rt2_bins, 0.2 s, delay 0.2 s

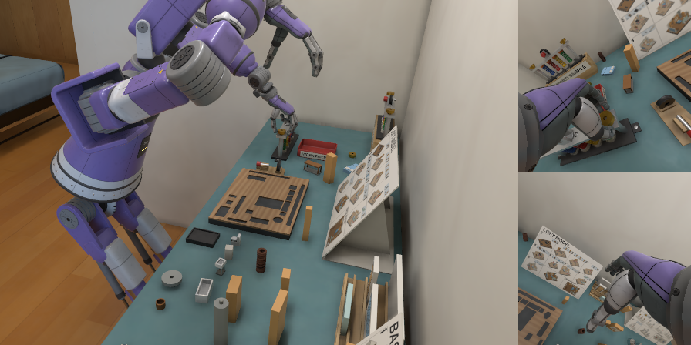R 462 -26 1304, 0 0 -100, 100 0 0, 96, tips 15 -12 123, 21 106 124, 4 106 125, -13 107 122. L 352 503 920, -1 -1 -100, -99 -15 1, 36, tips 15 -21 124, 23 -72 125, 7 -73 125, -10 -40 66. Base. Camera 642 -1011 1552, -21 86 -47, 96 27 6

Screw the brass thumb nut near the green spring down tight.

0 128 128 128 128 128 128 0 128 128 128 128 128 128 128 128 128 128 128 128 127 128 127 128 130 115 194 128 126 127 128 129 127 128 130 127 128 128 128 128 128 128
